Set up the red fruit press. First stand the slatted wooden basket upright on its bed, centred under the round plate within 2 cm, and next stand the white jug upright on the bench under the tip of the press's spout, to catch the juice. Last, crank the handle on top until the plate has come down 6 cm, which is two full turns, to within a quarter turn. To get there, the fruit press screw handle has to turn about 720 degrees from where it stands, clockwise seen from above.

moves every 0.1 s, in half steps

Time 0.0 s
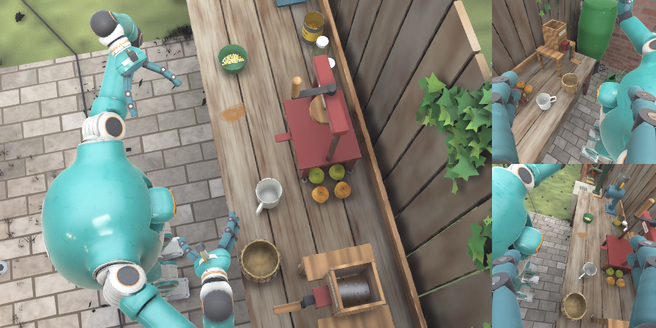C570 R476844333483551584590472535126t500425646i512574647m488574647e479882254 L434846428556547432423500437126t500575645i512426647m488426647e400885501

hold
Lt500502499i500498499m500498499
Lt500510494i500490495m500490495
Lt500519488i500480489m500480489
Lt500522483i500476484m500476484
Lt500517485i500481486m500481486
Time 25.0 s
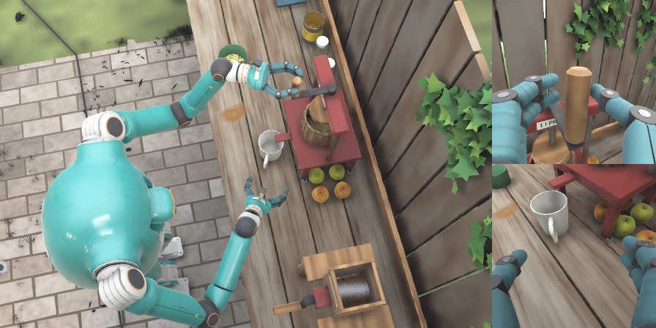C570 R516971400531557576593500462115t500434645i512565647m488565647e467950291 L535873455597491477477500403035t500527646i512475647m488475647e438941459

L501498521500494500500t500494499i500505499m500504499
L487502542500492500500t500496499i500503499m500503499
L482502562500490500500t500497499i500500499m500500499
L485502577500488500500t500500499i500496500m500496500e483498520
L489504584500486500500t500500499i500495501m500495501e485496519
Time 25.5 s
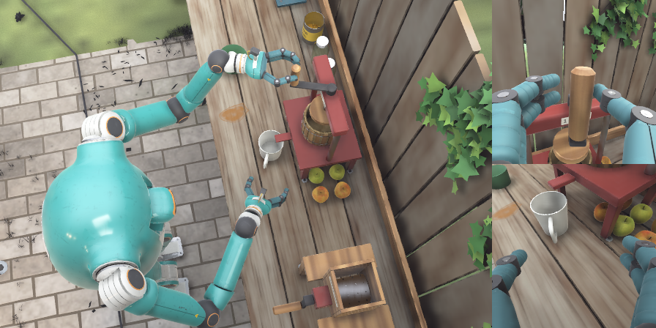C570 R517971400531557576592500462115t500434645i512565647m488565647e467950291 L532873468599491486485500401039t500531646i512475646m488475646e435940463

L497504588500486500500e488490524
L506504590500488500500e494484525
L524502586500490500500t500495499m500499500
L542502579500492500500t500494499
L552502565500494500500t500493499
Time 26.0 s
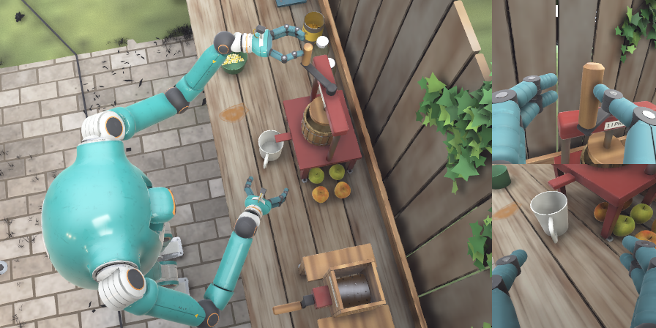C570 R516971400531557576592500462115t500434645i512565647m488565647e467950291 L538873490599491494494500400042t500532646i512472647m488472647e435934469

L558502550500496500500t500493499
L561502536500496500500t500493499e536462497
L560502525e537462491
L546502505t500494499e528476488
L529500483
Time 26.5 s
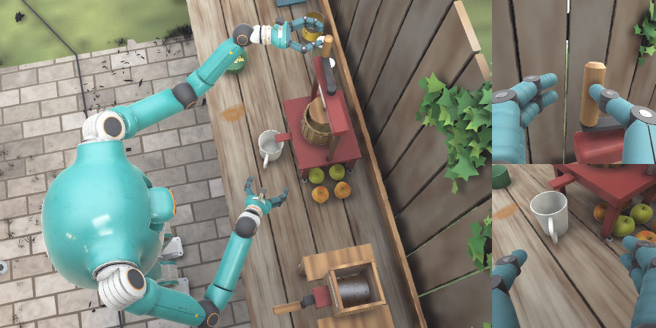C570 R517971400531557576592500462115t500434645i512565647m488565647e467950291 L552874497600491496496500400036t500526645i512472647m488472647e443924469

L516500461500498500500
L507498448
L509500447500498500500t500503501
L518500451500498500500t500504501
L536500464500496500500t500505501i500499500m500499500e527496468
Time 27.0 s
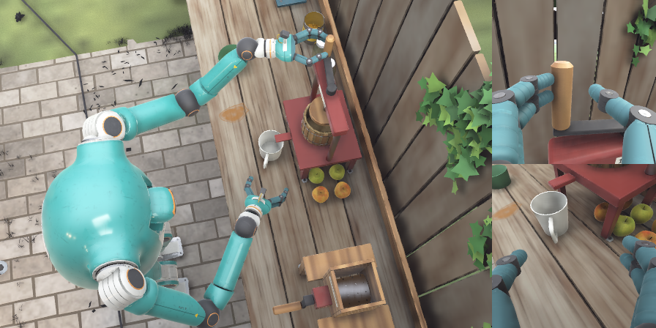C570 R516971401531557576592500462115t500434645i512565647m488565647e467950291 L556874486600491499499500400044t500527645i512467647m488466647e446927464

L554500464500496500500t500504500i500501499m500503499e536482464
L567500461500494500500t500504500e540474463
L573498456500494500500t500504500i500507499m500509499e541468461
L575498447500494502500i500511498m500513498e545466453
L575498438500494502500t500499500i500503499m500505499e545462445
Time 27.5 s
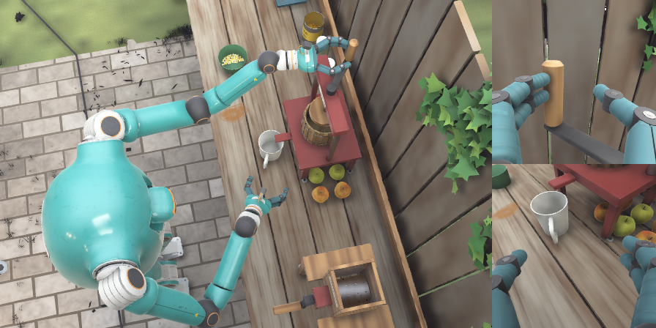C570 R516971401531557576592500462115t500434645i512565647m488565647e467950291 L574874478599491507507500400051t500533645i512466646m488462647e456920453

L573500438500492500500t500493499i500501499
L569498437t500502500i500502500m500506500
L561498431m500509500
L552498424500506500500i500505501m500509500
L538496415500512500500m500508500
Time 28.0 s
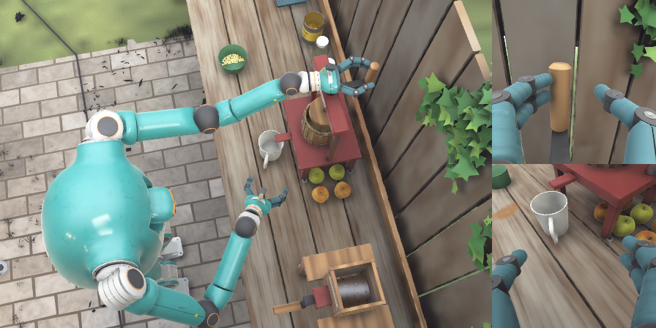C570 R516971400531557576592500462115t500434645i512565647m488565647e467950291 L589873460599491508508500400050t500534645i512467646m488466647e465910441

L522498411500518500500i500503501m500507500
L508498409500522500500e503504480
L494498410500524500500m500506499e501514482
L483498419500522500500e495524488
L477498436500518500500e493526494
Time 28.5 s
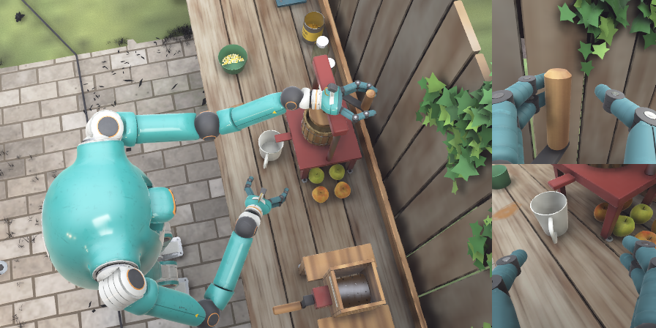C570 R517971400531557576592500462115t500434645i512565647m488565647e467950291 L589873438599491490490500401049t500534645i512467647m488468647e466912436

L481500460500512500500i500503499e495520497
L490500483i500503499
Lm500503500
hold
Lt500499500
L500498502500498500500t500497500
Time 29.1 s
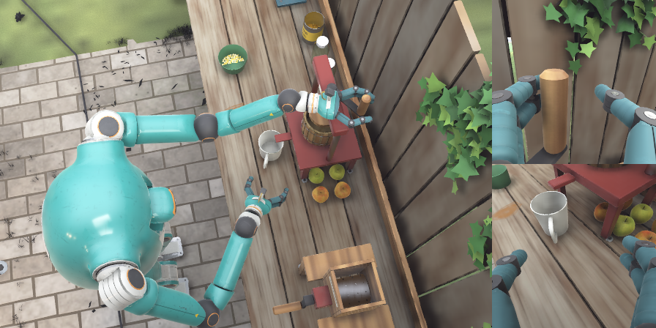C570 R517971400531557576592500462115t500434645i512565647m488565647e467950291 L587873434599491486486500401049t500534645i512467647m488469647e465915435

L500498508500494500500t500494499i500506499m500505499
L500500515500488500500t500499500i500502500m500499500
L501500521500482500500t500499500m500499500
L501500521500484502500t500496500i500498500m500499500
L502500515500490500500t500496500e500500500
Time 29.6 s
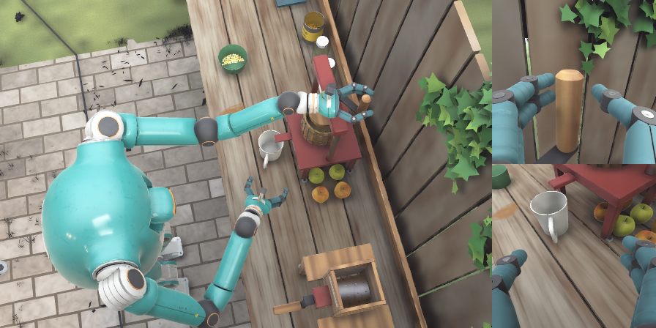C570 R517971400531557576592500462115t500434645i512565647m488565647e467950291 L587873439600491497497500400042t500529645i512469647m488470646e465915432

L502502509500494500500t500496500e500500508
Lt500500501i500501500
Lt500494499i500506499m500506499
L500498500t500496500i500505500m500505500
Lt500493500i500511500m500511500
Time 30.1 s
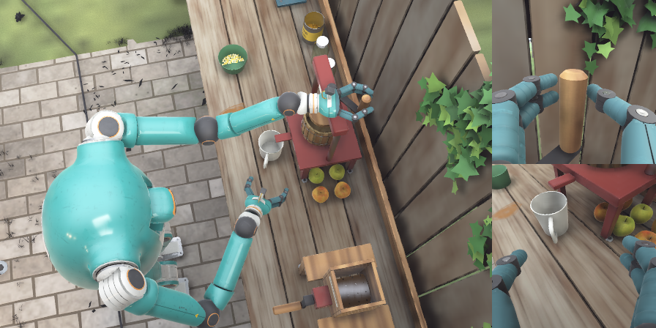C570 R517971400531557576592500462115t500434645i512565647m488565647e467950291 L587873439600492499499500400032t500523645i512473646m488475646e465915433

Lt500496501i500511501m500510501
Lt500496500i500510500m500506500
Lt500496500i500505500m500505500
Lt500496499i500502499m500502499
Lt500499500i500501500m500501500
Lt500497499i500503499m500502499
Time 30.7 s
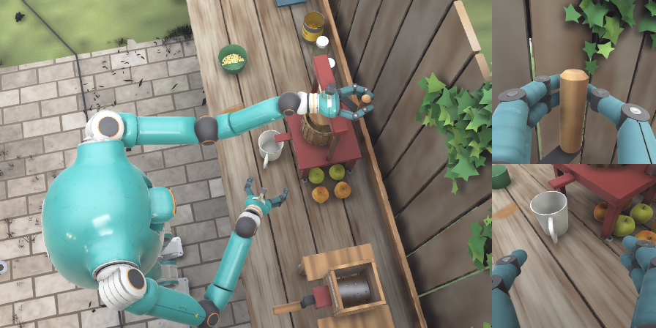C570 R517971400531557576592500462115t500434645i512565647m488565647e467950291 L587873439600492499499500400014t500516645i512485646m488484646e465915433

Lt500500501i500500501m500500501
Lt500497499i500502499m500502499
Lt500493498i500505499m500505499
Lt500492497i500507498m500506498
Lt500494498i500505499m500504499
Lt500497499i500503499m500502500
Lt500498499i500502499m500500501
L484500490500504500500t500499500i500501500
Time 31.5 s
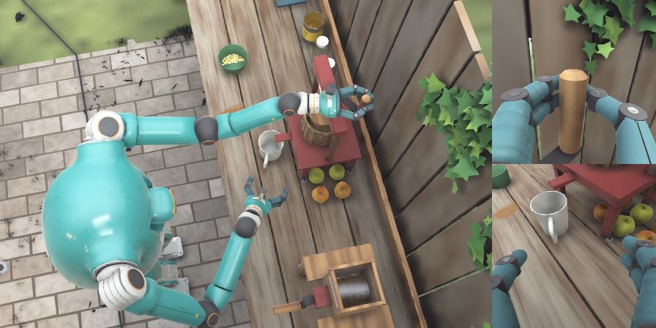C570 R517971400531557576592500462115t500434645i512565647m488565647e467950291 L588873439600492499499500400010t500513645i512486646m488487646e465915433

L464500472500510500500m500499500
L441500465500518500500t500500501i500501499
L424500465500522500500i500502499
L414498474500524498500
L409500483500526498500t500499499i500503499e462550538
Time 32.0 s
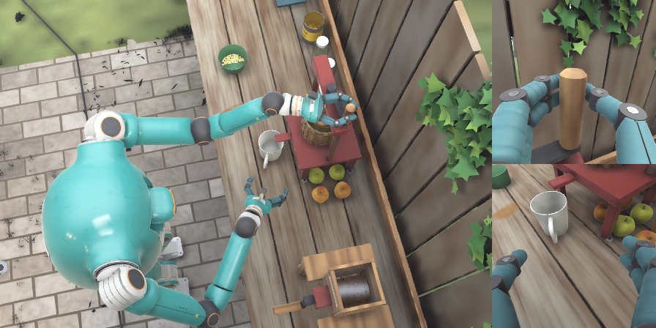C570 R517971400531557576593500462115t500434645i512565647m488565647e467950291 L575873431599492485485500401015t500516646i512483647m488484647e459927438

L409500502500524500500
L408498514500520500500m500501500
L412498530500514500500
L419500544500508500500i500503499e458528545
L428500556500502500500m500502499e461524540
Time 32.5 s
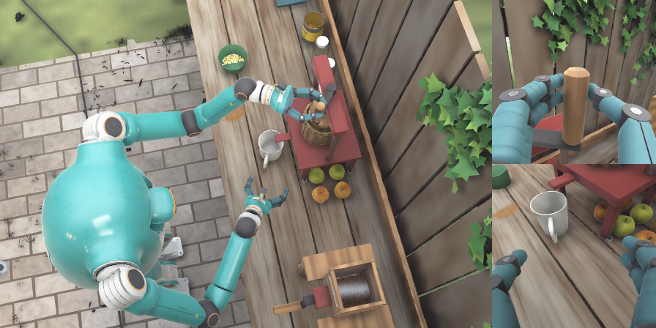C570 R517971400531557576593500462115t500434645i512565647m488565647e467950291 L549873434594492468468500405021t500521647i512483648m488483647e448936450

L438500567500494500500t500494498i500502499e462520536
L452500577500490500500t500495499i500501500m500501500e467514533
L465500582500488500500t500497499i500497500m500498500
L474504580500488500500t500497499i500496501m500496501
L477504577500486500500t500494498
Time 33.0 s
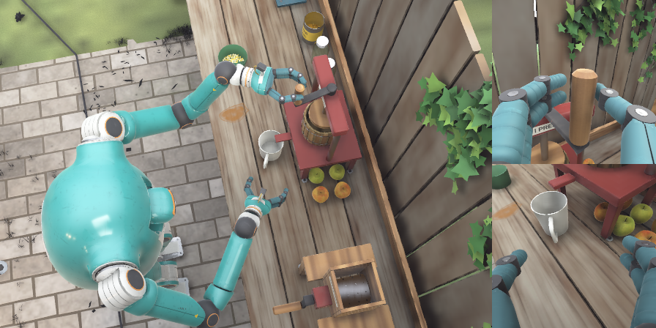C570 R516971400531557576593500462115t500434645i512565647m488565647e467950291 L536873452596492475475500403029t500529648i512482647m488483647e439940459

L479504569500488500500t500496499i500497500m500497500
L483502568500488500500t500498499i500495500m500495500e483502520
L487504575500488500500t500503498i500490499m500490499e485500517
L491504584500486500500t500502497i500492499
L498504588500486500500t500498497m500495500
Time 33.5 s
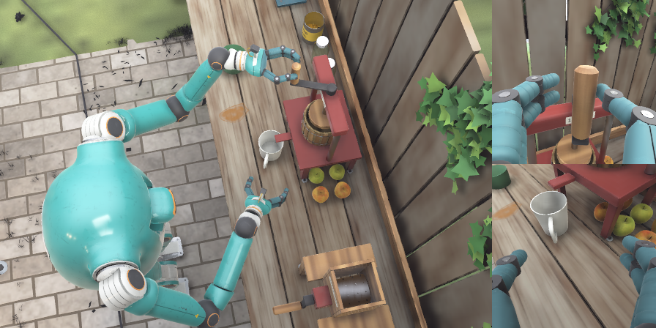C570 R517971400531557576592500462115t500434645i512565647m488565647e467950291 L532873471599491486486500401045t500536647i512474647m488474647e434939465

L508504591500488500500t500494497m500498500
L526504587500490500500t500492498e508476518
L543502577500492500500t500492498
L555502561500494500500t500492499
L560502550500494500500t500493499
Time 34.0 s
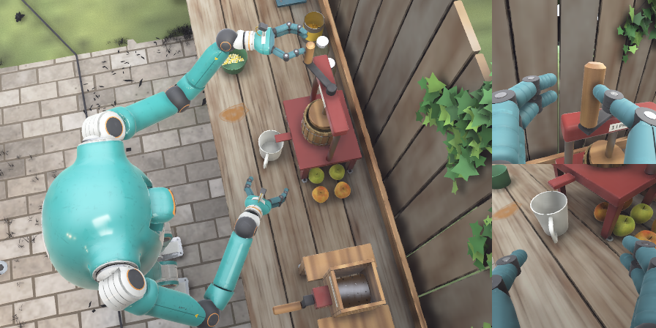C570 R516971400531557576592500462115t500434645i512565647m488565647e467950291 L539874491599491493493500400043t500532644i512472647m488472647e437932470

L561502536t500493500
L561502521e537460493
L547500502i500501500e531476485
L530500479t500499501
L514500460500498500500t500502501
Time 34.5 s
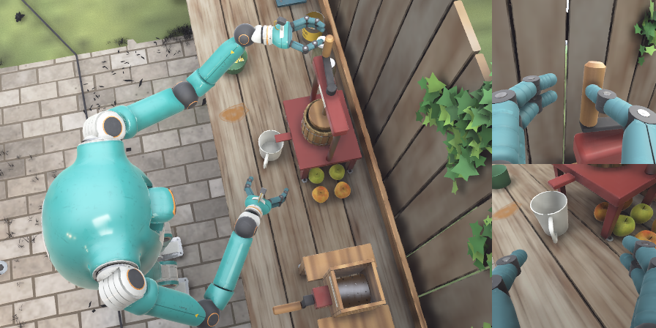C570 R517971400531557576592500462115t500434645i512565647m488565647e467950291 L553874497599491495495500400033t500522644i512472647m488472647e444924469

L505500446500498500500t500505502
L509500447t500505501
L520500452500498500500t500504501i500499500
L534498463500496500500t500504500m500499500e527496468
L552500466500496500500t500503500i500500499
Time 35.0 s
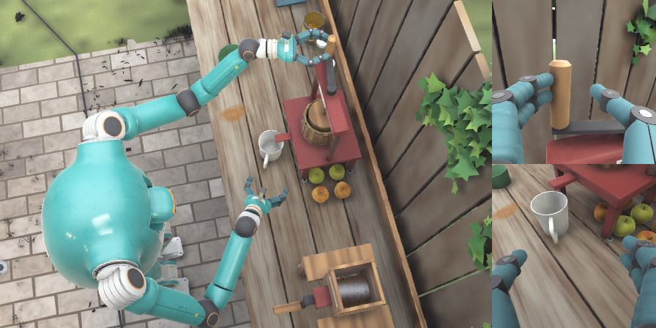C570 R516971401531557576593500462115t500434645i512565647m488565647e467950291 L557874485600491498498500400046t500529646i512466647m488464647e448927462

L567500461500494500500t500503500i500503499m500506499
L572498458500494500500t500501500i500502499m500503499
L573498448500494500500t500495499i500507499m500507498
L573498438500492502500t500493499i500511499m500511499
L572498427500494502500t500494499i500514499m500513499
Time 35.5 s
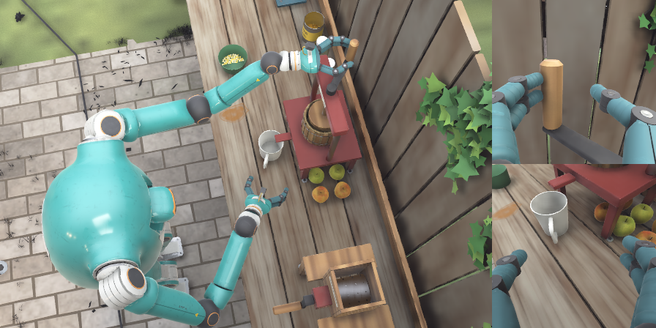C570 R517971401531557576592500462115t500434645i512565647m488565647e467950291 L576874477599491507507500400052t500527645i512459647m488457647e458918452

L569498429500496500500e540456440
L561500429500500500500t500509501i500505500m500507500
L550498424500506500500m500506500
L537498419500512500500i500502501m500506500
L524498411500518500500
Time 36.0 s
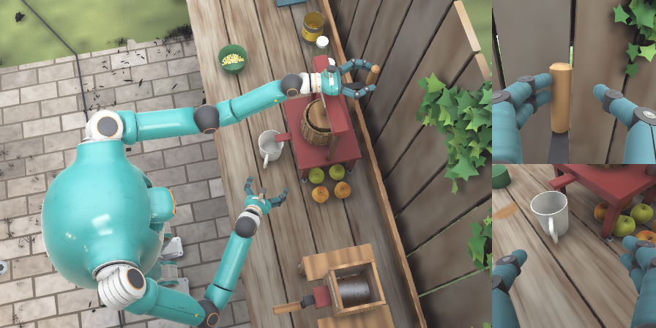C570 R516971400531557576592500462115t500434645i512565647m488565647e467950291 L590873458599491505505500400050t500533645i512466646m488465647e466909440

L508500409500522500500m500505500
L492500409500524500500e499518481
L481498419500522500500i500504500m500506500e496526483
L475498436500518500500
L481500462500512500500i500505499
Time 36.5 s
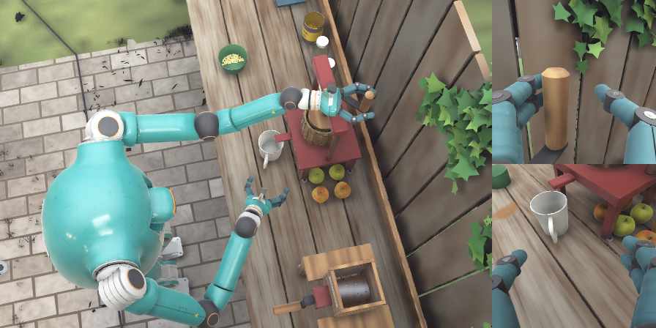C570 R517971400531557576592500462115t500434645i512565647m488565647e467950291 L588873436599491487487500401050t500534646i512466647m488467647e465914436

L492500483
hold
Lm500503499
Lt500498500m500504499
L500498502500498500500t500497499
L500498506500492500500t500494499i500505499m500505499
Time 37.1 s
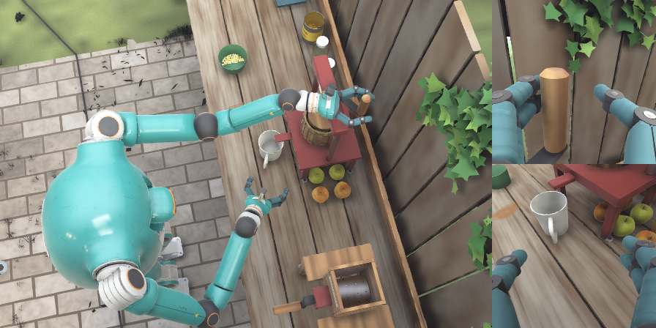C570 R517971400531557576592500462115t500434645i512565647m488565647e467950291 L587873435598491485485500401047t500532645i512468647m488470646e465914436

L500498515500486500500t500499500i500502500m500499500
L501500521500482500500t500500501m500499500
L503500521500484500500t500496500i500499500
L504500516500488500500t500495500
L501500511500492500500t500495500i500499500
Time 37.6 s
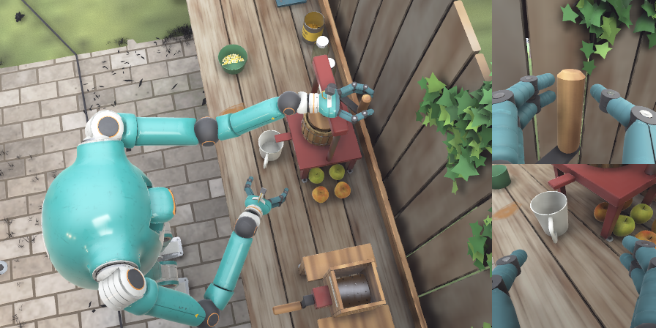C570 R517971400531557576592500462115t500434645i512565647m488565647e467950291 L588873439600491498498500400041t500527645i512469646m488470646e465915432

Lt500498500i500503500m500502500
Li500501500m500500501
Lt500497500i500506500m500506500
Lt500495500i500512500m500512500
Li500512500m500512500e500498510
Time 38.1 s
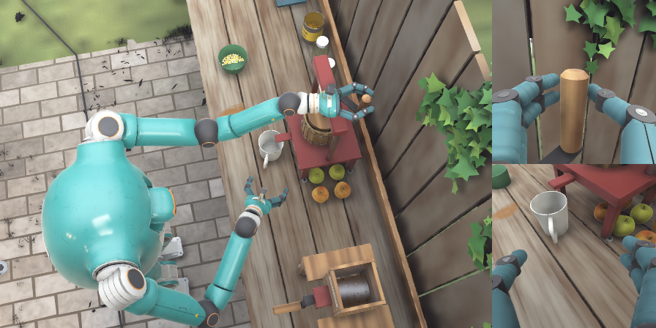C570 R517971400531557576592500462115t500434645i512565647m488565647e467950291 L588873440600491499499500400027t500522645i512477647m488478647e465915431

Lt500496500i500510500m500505500
Lt500496500i500505500m500505500
Lt500499500i500501500m500502500
Lt500494498i500505498m500507498
L500498500t500499500i500501500m500501500
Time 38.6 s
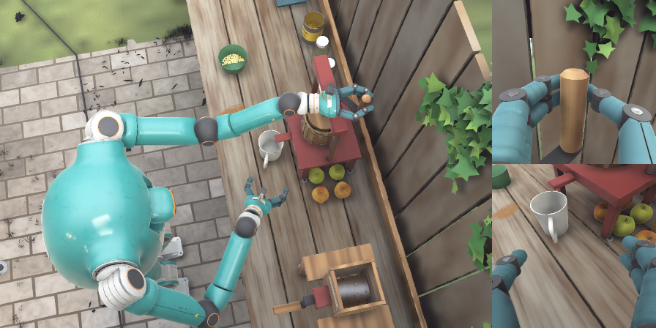C570 R517971400531557576592500462115t500434645i512565647m488565647e467950291 L588873440600491499499500400014t500516644i512485646m488486646e465915432

Lt500494498i500505498m500505498
Lt500490496i500508497m500507497
Lt500489496i500509497m500508497
Lt500492497
L498500501t500494498i500507498m500504499
Lt500496499i500505499m500503500
Lt500497499i500504499m500502500
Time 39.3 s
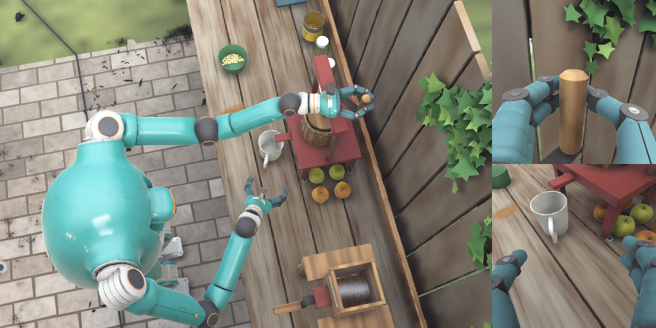C570 R517971400531557576592500462115t500434645i512565647m488565647e467950291 L588873440600491499499500400008t500513644i512488646m488489645e465915432

Lt500498500i500502499m500501500
Lt500499500i500501499m500499500
L484500490500504500500t500501501i500501500
L467500475500510500500t500501500i500501500m500498500
L447498466500516500500t500501500i500501500m500499500
L431498464500520500500
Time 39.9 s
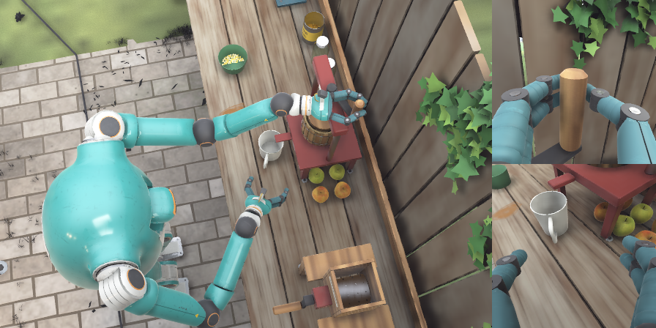C570 R517971400531557576593500462115t500434645i512565647m488565647e467950291 L580873434599492491491500400014t500516645i512485647m488485646e463920433

L419498469500524500500
L416498481498524500500
L415500495498522500500t500498499i500504498m500503499
L413500509500520500500
L414500522500518498500t500497499e461534548
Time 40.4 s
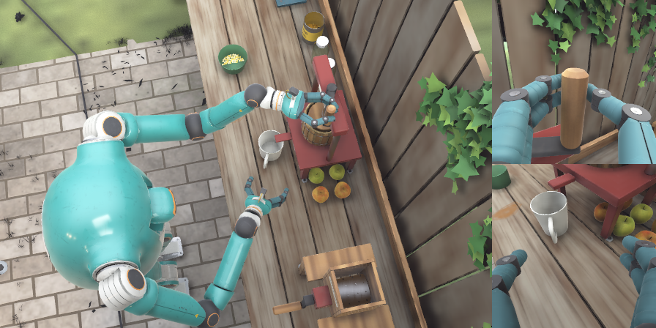C570 R517971400531557576593500462115t500434645i512565647m488565647e467950291 L560873430596492473473499404016t500518645i512484647m488485647e453932444

L419500535500512498500t500495499i500505498m500504499e462530544
L428500548t500493498i500506498m500505499e463524542
L433498560500498500500i500505498m500503499e464520538
L446498567500492500500t500497499i500501499m500500499e467514535
L459500572500490500500t500500499i500499500m500499500e469510532
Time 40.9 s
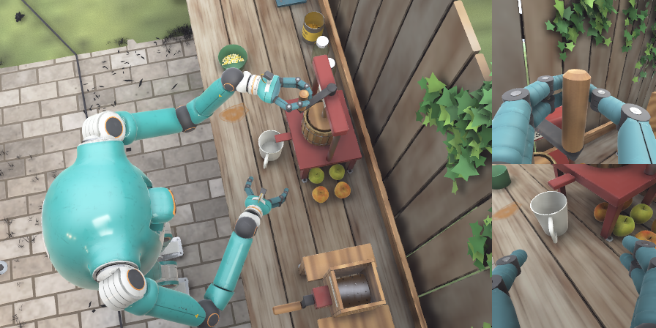C570 R517971400531557576593500462115t500434645i512565647m488565647e467950291 L540873444595491471471500404013t500518645i512487646m488488645e443939454

L468500570500490500500t500502500i500496501m500497501
L471502567500488500500t500499500i500498501
L476502564498488500500t500498499i500497500m500497500
L480502563498490500500t500500499i500495500m500495500
L485502552500492500500t500509498i500486500m500486500e486502515
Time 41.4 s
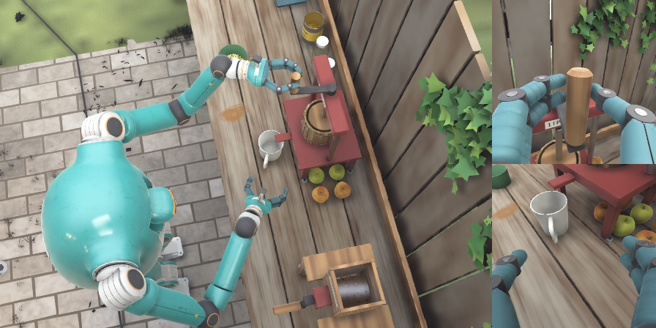C570 R517971400531557576592500462115t500434645i512565647m488565647e467950291 L534873460598491480480500402027t500526647i512482647m488483646e437940461

L490502539500494500500t500518498i500480500m500479500
L490502516t500517498
L487502495t500505499i500496500m500496500
L482502483t500503500i500494500m500494500
L475502485t500499501m500495500
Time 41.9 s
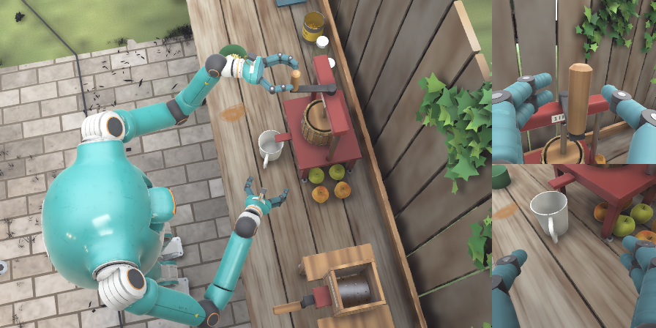C570 R517971400531557576593500462115t500434645i512565647m488565647e467950291 L529874461598491482481500402061t500542645i512464647m488465647e435942462

L461504499t500502501i500491500m500491500
L446506511t500499500i500496499m500496500e469518509
L435508519502504509500t500507500i500490500m500490500
L434510527504510517500t500501500i500498500m500498500
L430512534506514524500t500509500i500491500m500491500
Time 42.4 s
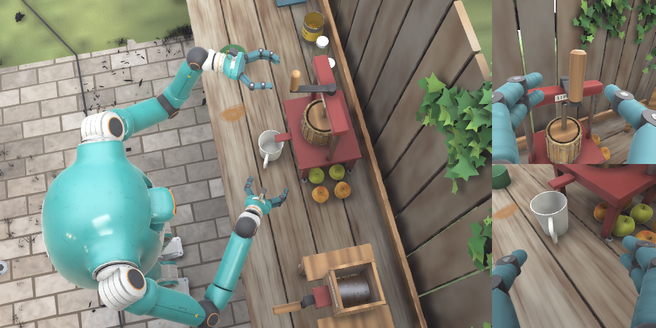C570 R517971400531557576593500462115t500434645i512565647m488565647e467950291 L513876465597500477477500403073t500546646i512455647m488455647e425943468

L425516537507516529500t500505500i500498500m500498500e453470563
L434514531506514524500t500509500i500491500m500490500
L453510523504510517500t500509500i500490500m500490500
L474504514
L493502504501502502500
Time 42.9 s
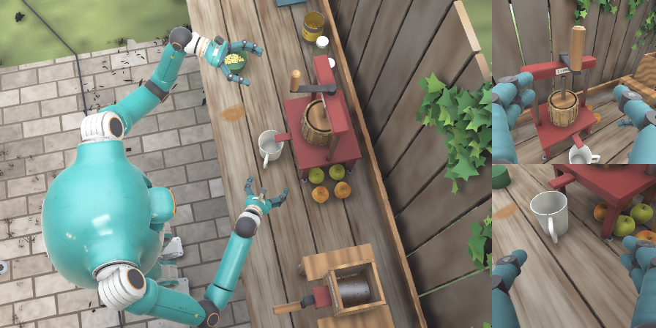C570 R517971400531557576592500462115t500434645i512565647m488565647e467950291 L500879471594517469468500405096t500557646i512444647m488444647e416937480

L500502500
hold
hold
hold
hold
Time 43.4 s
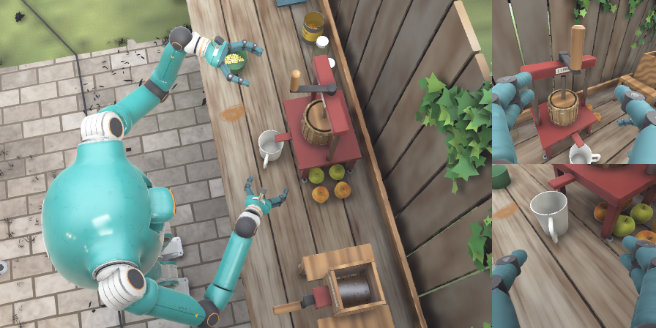C570 R517971400531557576592500462115t500434645i512565647m488565647e467950291 L500879471593517469468500405099t500559646i512442647m488443647e416937480

hold
hold
hold
hold
hold
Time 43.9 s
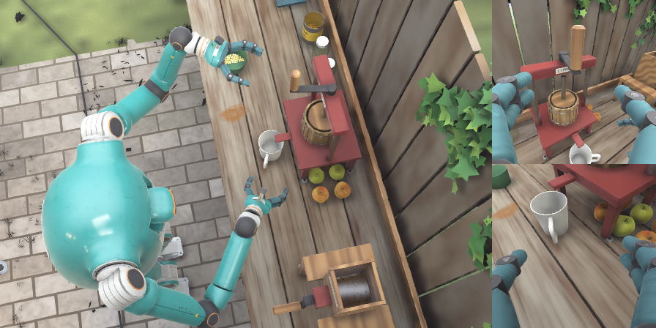C570 R517971400531557576593500462115t500434645i512565647m488565647e467950291 L500879471593517469468500405099t500559646i512442647m488443647e416937480

done
